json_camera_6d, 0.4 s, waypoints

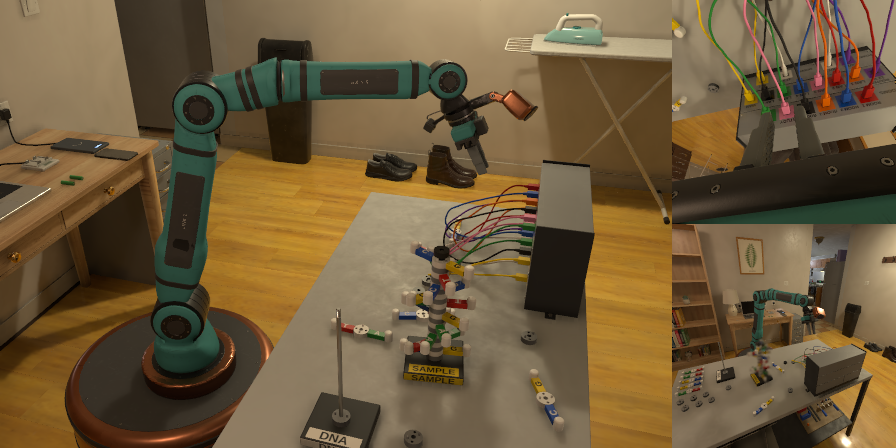R 344 -136 1472, 44 84 31, 31 -47 83, 24. Base. Camera 897, -2 -87 -49
{"arm": {"position": [0.344, -0.136, 1.472], "rotation": [-0.843, 0.268, 0.467, 0.311, -0.467, 0.828], "gripper": 0.024}, "base": [0.000, 0.000, 0.000]}

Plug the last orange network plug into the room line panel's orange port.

{"arm": {"position": [0.253, -0.172, 1.436], "rotation": [-0.845, 0.264, 0.465, 0.312, -0.464, 0.829], "gripper": 0.024}, "base": [0.000, 0.000, 0.000]}
